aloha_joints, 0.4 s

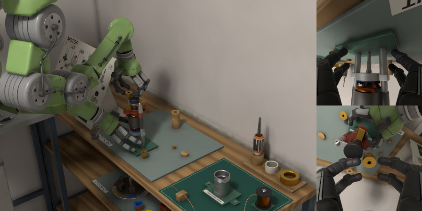R joints -25 -28 84 55 134 128 42, 455 -15 203, 14 7 -99, -46 89 0, 31, tips 18 -23 130, 18 24 131, -18 23 131, -18 -23 130. L joints -41 -15 -4 107 154 48 96, 429 -51 42, 66 -36 -66, 48 88 0, 92, tips 18 54 147, 18 -54 147, -18 -54 147, -18 54 147. Torso joints 799. Base. Camera -329 -1300 927, 51 73 -46, 81 -59 -5
[-0.710, -0.253, -0.066, 1.866, 2.685, 0.839, 1.675, 0.73, 0.018, 0.054, 0.147, 0.018, -0.054, 0.147, -0.018, -0.054, 0.147, -0.018, 0.054, 0.147, -0.445, -0.484, 1.465, 0.966, 2.347, 2.243, 0.741, 0.24, 0.018, -0.023, 0.130, 0.018, 0.024, 0.131, -0.018, 0.023, 0.131, -0.018, -0.023, 0.130, 0.799, 0.000, 0.000, 0.000]

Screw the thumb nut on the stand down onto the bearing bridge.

[-0.719, -0.241, -0.080, 1.831, 2.655, 0.825, 1.707, 0.88, 0.020, 0.060, 0.146, 0.018, -0.067, 0.145, -0.018, -0.054, 0.147, -0.018, 0.054, 0.147, -0.403, -0.447, 1.462, 0.917, 2.417, 2.326, -0.203, 0.25, 0.019, -0.024, 0.131, 0.018, 0.024, 0.131, -0.018, 0.023, 0.131, -0.018, -0.023, 0.130, 0.799, 0.000, 0.000, 0.000]
